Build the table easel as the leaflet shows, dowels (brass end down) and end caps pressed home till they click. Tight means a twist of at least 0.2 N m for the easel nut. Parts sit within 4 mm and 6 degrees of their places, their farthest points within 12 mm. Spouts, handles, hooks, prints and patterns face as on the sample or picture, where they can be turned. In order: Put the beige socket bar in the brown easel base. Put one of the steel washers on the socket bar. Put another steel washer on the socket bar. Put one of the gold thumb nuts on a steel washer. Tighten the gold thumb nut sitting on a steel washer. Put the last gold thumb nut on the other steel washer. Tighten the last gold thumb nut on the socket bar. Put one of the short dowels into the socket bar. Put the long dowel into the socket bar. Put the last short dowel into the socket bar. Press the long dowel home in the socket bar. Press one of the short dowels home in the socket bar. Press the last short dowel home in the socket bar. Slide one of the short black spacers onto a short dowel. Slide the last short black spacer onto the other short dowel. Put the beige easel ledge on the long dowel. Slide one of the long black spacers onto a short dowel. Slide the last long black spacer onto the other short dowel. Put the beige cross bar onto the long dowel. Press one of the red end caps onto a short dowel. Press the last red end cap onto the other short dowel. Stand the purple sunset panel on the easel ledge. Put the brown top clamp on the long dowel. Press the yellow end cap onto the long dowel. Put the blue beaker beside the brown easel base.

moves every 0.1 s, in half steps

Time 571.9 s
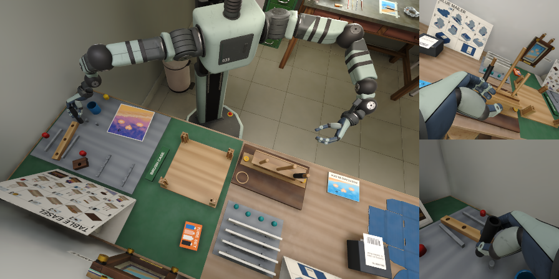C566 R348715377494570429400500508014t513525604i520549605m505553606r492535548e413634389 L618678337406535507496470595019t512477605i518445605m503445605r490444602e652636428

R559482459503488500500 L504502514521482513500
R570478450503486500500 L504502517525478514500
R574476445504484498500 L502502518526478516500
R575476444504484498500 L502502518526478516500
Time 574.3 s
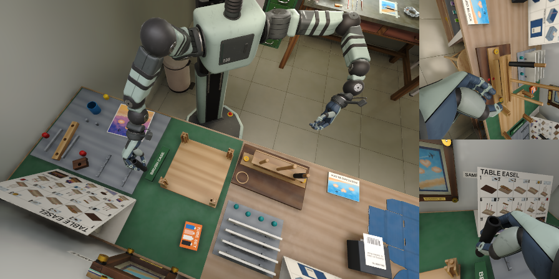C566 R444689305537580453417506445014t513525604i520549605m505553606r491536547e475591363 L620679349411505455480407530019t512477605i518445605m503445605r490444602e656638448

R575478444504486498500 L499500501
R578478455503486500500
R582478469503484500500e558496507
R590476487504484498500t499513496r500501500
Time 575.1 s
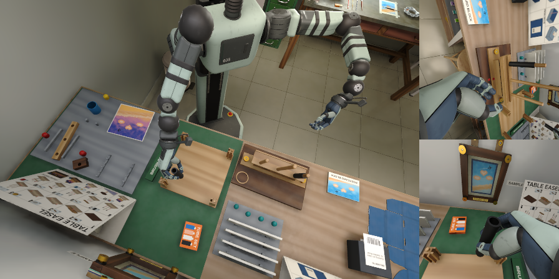C566 R481681296547582466430511429014t512525604i520549605m505553606r491537547e499587371 L620680349411505455480407530019t512477605i518445605m503445605r490444602e656638448

R601480516504484498500
R600480515504484498500e536488538
R600480515504484498500t500514496e517484534
R603478514504484498500t500515496m500490496e506482529
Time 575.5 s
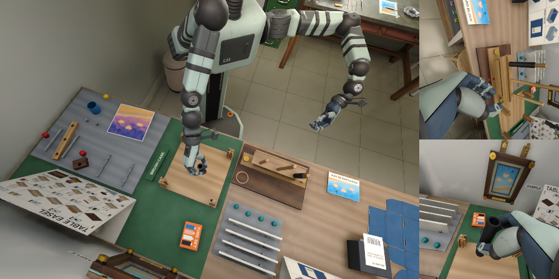C566 R506677300551582475440514421014t512525604i520549605m505553606r491537547e507584379 L620680349411505455480407530019t512477605i518445605m503445605r490444602e656638448

R601478513504484498500i498494498e500484524
R600480515504484498500t501515495e497488516
R603480514504484498500t501516495e498492511
R603478514503484500500e497496506
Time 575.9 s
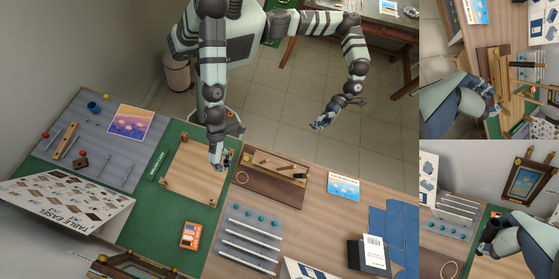C566 R525673303554583483448516416014t512525604i519549605m506553606r491537547e507581384 L620680349411505455480407530019t512477605i518445605m503445605r490444602e656637448

R601478513503484500500e504502501
R596480513504484498500e504504496
R590482514504486498500e508508491
R577484510503488497500e504510487
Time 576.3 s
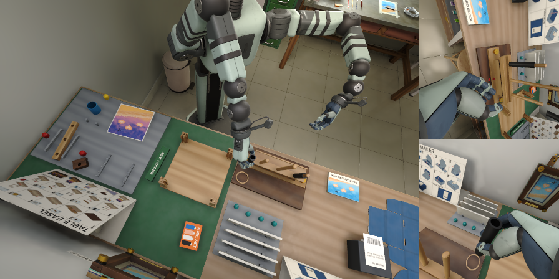C566 R549668306555583493459519411014t512525604i519549605m506553606r491537547e508581384 L620680349411505455480407530019t512477605i518445605m503445605r490444602e656637448

R563486508501490499500e505510486
R541490508501494499500
R524494506501496499500
R510496504
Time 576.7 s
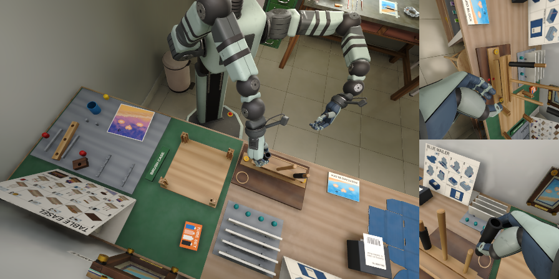C566 R560666307556583496464521409014t512525604i519549605m506553606r491537547e509582382 L620680348411505455480407530019t512477605i518445605m503445605r490444602e656637448

hold
hold
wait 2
R494498500
R493498499
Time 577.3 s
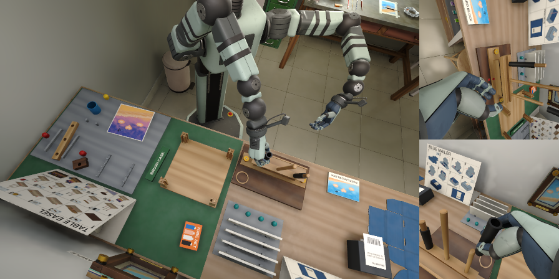C566 R560666307557582497464521409014t512525604i519549605m506553606r491537547e509582382 L620680349411505455480407530019t512477605i518445605m503445605r490444602e656637448

hold
hold
hold
Rt502516495i500495498m499489495
R501500501501500501500
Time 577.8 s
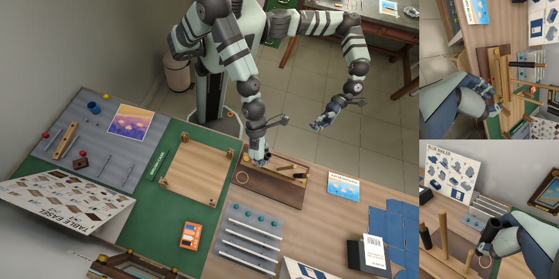C566 R560666307557582497464521409014t512525604i519549605m506553606r491537547e509582382 L620680348411505455480407530019t512477605i518445605m503445605r490444602e656637448

R504502501
R506504500503498503500
R506504500503498503500
R506502500503500503500
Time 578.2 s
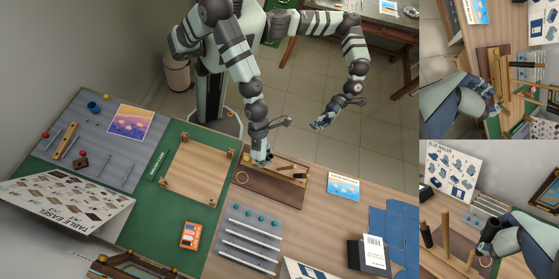C566 R562667307555584499465522409013t513525604i520549605m505553605r491537547e510583381 L620680348411505455480407530019t512477605i518445605m503445605r490444602e656637448

R506502500504500501500
R508504500
R507504498501498501500
R506504500503498503500
